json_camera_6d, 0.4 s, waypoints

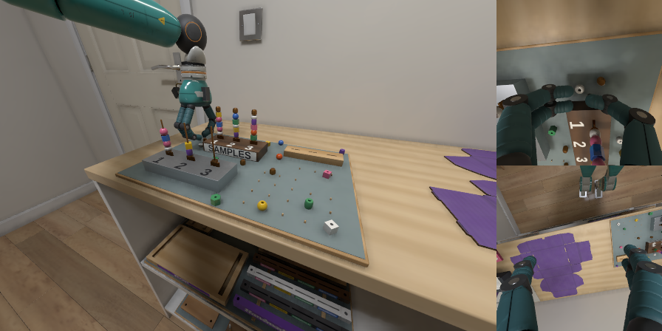R 292 -188 -63, 0 88 48, -83 -27 49, 126, tips 0 -75 146, 12 74 147, -12 74 147. L -135 -76 467, -2 90 43, 54 -35 77, 15, tips 0 17 129, 12 -15 131, -12 -15 130. Base. Head 34 29. Camera 192, 0 -88 -48
{"right": {"position": [0.292, -0.188, -0.063], "rotation": [-0.560, 0.397, -0.727, -0.829, -0.271, 0.490], "gripper": 0.126, "thumb": [0.000, -0.075, 0.146], "index": [0.012, 0.074, 0.147], "middle": [-0.012, 0.074, 0.147]}, "left": {"position": [-0.135, -0.076, 0.467], "rotation": [-0.840, -0.249, 0.481, 0.541, -0.346, 0.766], "gripper": 0.015, "thumb": [0.000, 0.017, 0.129], "index": [0.012, -0.015, 0.131], "middle": [-0.012, -0.015, 0.130]}, "base": [0.000, 0.000, 0.000], "head": [0.593, 0.504]}

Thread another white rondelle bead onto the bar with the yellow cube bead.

{"right": {"position": [0.292, -0.188, -0.063], "rotation": [-0.560, 0.397, -0.727, -0.829, -0.270, 0.490], "gripper": 0.126, "thumb": [0.000, -0.075, 0.146], "index": [0.012, 0.074, 0.147], "middle": [-0.012, 0.074, 0.147]}, "left": {"position": [-0.136, -0.055, 0.480], "rotation": [-0.828, -0.259, 0.497, 0.560, -0.339, 0.756], "gripper": 0.015, "thumb": [0.000, 0.017, 0.129], "index": [0.012, -0.015, 0.131], "middle": [-0.012, -0.016, 0.130]}, "base": [0.000, 0.000, 0.000], "head": [0.593, 0.503]}
